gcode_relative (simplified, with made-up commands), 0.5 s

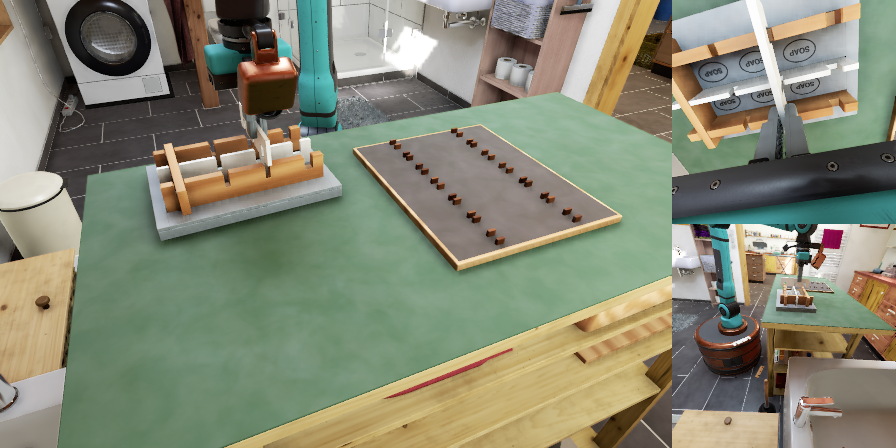R 672 -38 973, 1 0 -100, -46 89 -1, 5. Base. Camera 1261 112 1253, -79 -4 -62, -5 100 0

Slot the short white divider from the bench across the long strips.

G91 G1 X0.9 Y0.0 Z-10.9 A0.0 B0.0 C0.0 S0.0
